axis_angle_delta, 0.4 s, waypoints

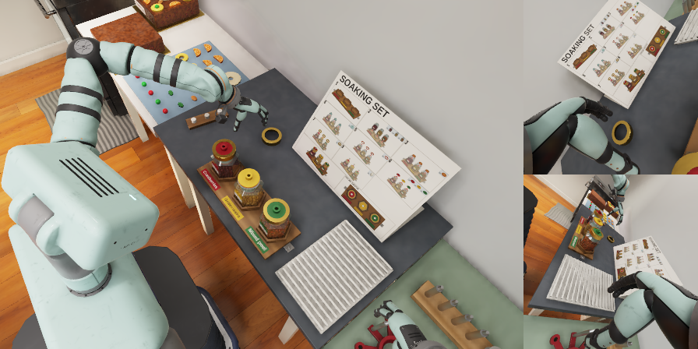R 442 -370 1053, 0 0 -100, 51 86 0, 67, tips 13 0 104, 20 79 106, 6 79 106. L 561 258 992, 0 0 -100, -95 30 0, 77, tips 13 5 105, 20 -84 105, 5 -84 105. Base. Camera 189 -282 1745, 33 42 -84, 81 -59 2

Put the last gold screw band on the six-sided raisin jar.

right position: 0.0 0.0 0.0; rotation: 0.12 -0.99 0.04 0.1; gripper: 6.7; thumb: 0.0 0.0 0.0; index: 0.0 0.0 0.0; middle: 0.0 0.1 0.0
left position: 5.0 0.8 -4.8; rotation: 0.01 -0.02 1.00 24.8; gripper: 7.6; thumb: 0.0 0.0 0.0; index: -0.1 -0.1 0.0; middle: 0.0 0.0 0.0
base: 0.0 0.0 0.0
